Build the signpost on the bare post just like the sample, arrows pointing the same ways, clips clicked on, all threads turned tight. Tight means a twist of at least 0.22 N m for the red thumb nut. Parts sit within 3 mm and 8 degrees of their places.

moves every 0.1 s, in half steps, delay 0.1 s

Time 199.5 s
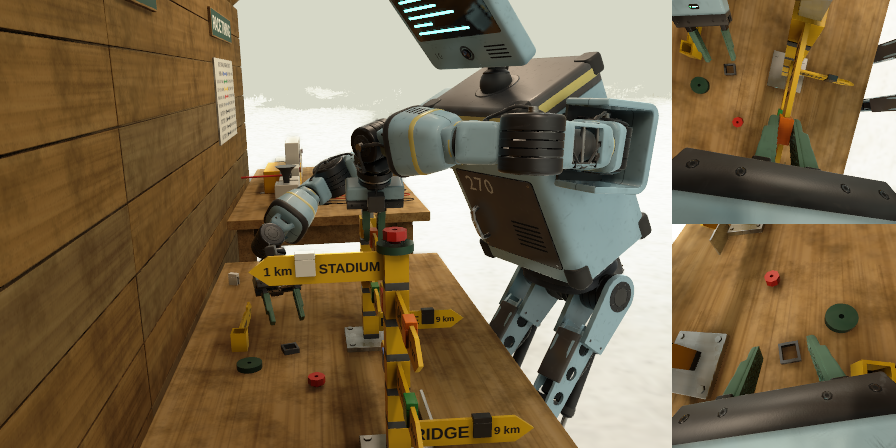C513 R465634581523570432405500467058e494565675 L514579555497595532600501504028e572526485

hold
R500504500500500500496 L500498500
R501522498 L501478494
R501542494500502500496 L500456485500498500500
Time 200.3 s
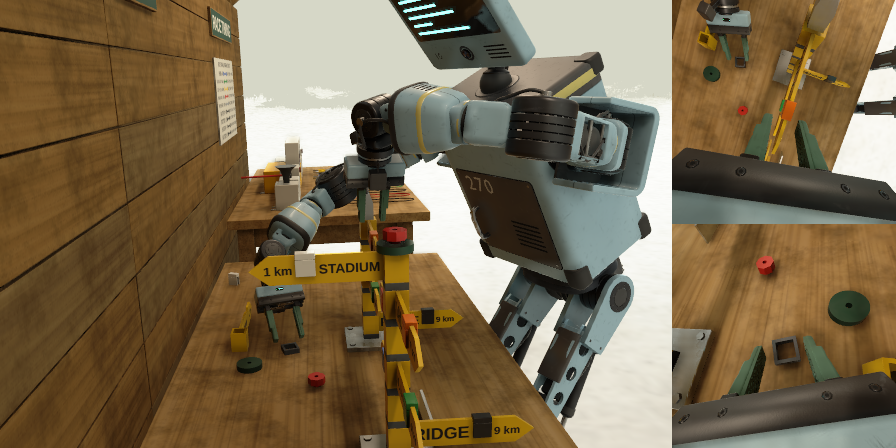C513 R465646579522570432405500469050e496573669 L512564547492596528597501524033e577517483

R502520492500500500500 L465472427489418495500e520468496
R502510496500500500479 L465482429490416493511e510472502
L467488432491416491500e503472508
L469490433493416490511e499470513
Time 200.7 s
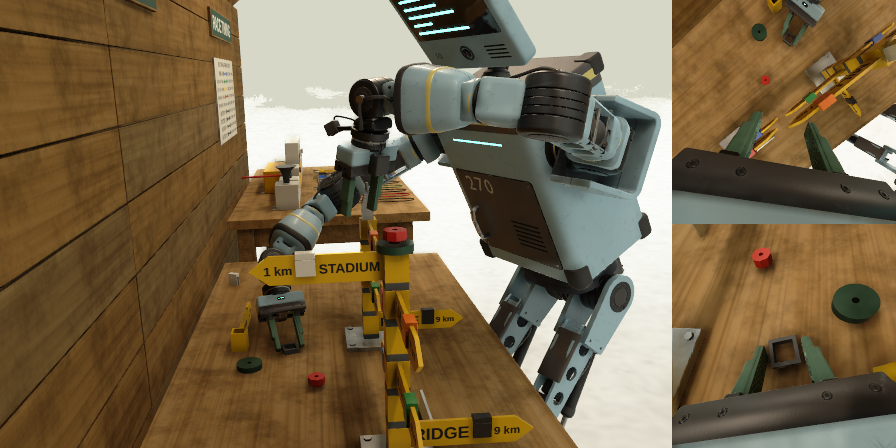C513 R466649578522570432405500469035e497575667 L505559531484598513565501576056e579510484

L472490436494416489500
L474490437496416489511
R500500500500500500493 L473488439496416489500
R500500500500500500504 L475486440499418488500e480484524
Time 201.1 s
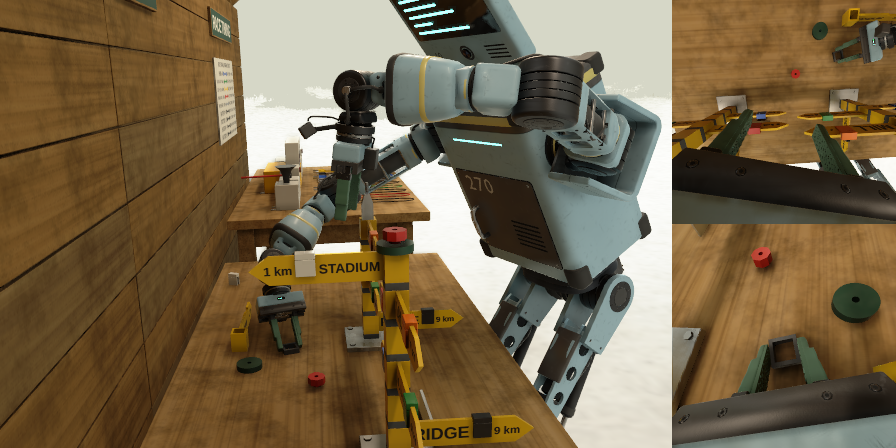C513 R466649578522570432405500469035e497575667 L500557519486599502515500599078e578507486

L476484438501416487500e477486527
L474480437502416490500e472492527
L473478435504422491500e470498528
L472476432504428491500
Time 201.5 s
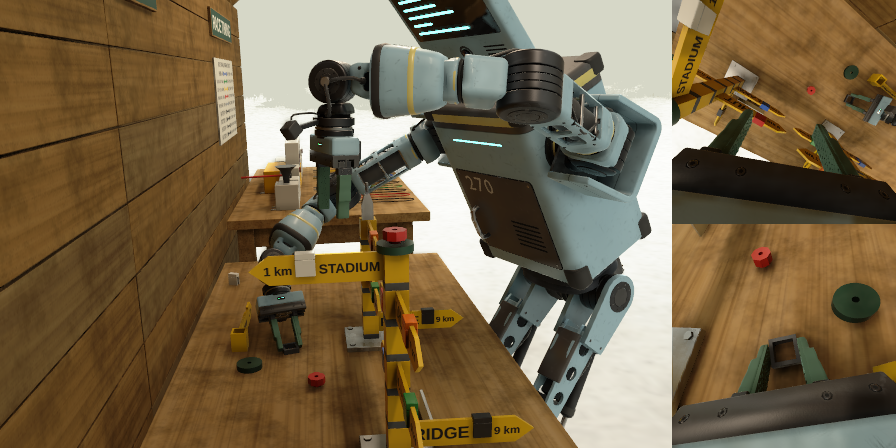C513 R465649578522570432405500469035e497574667 L493552504496600498449500586078e571504493

L476480443503446493500
L481482456502466496500
L489490475500486500500
L495498491
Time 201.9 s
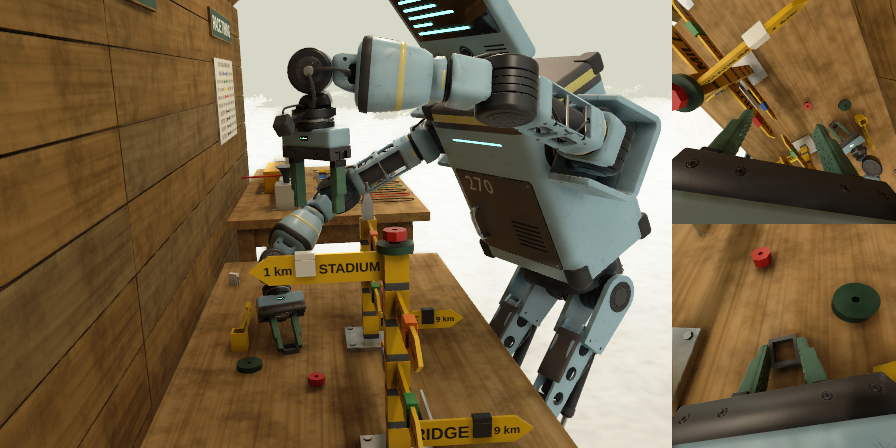C513 R465649578522570432405500469035e497575667 L489549494500600500426500568078e565506499

hold
L500500500500500500500
L500500500
hold
R500496500
R498478504
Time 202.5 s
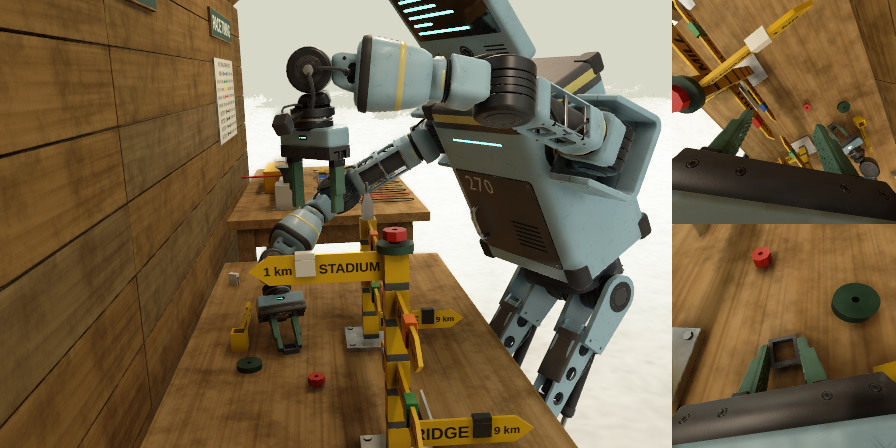C513 R466649578522570432405500469035e497575667 L489549494500600500426500568078e565506499

R498454510
R502426514500496500500
R511406514503492499500e479440541
R524392511503484499500e479430536
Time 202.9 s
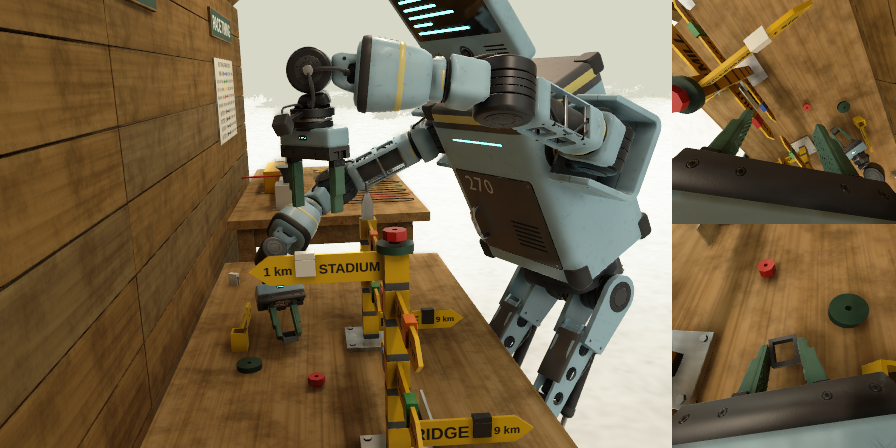C513 R466637580523570432405500468035e494566675 L489549494500600500427500568078e565506499

R537384510504476502500
R549382509504470502500
R552382506504468502500
R553384505504464502500e488442501
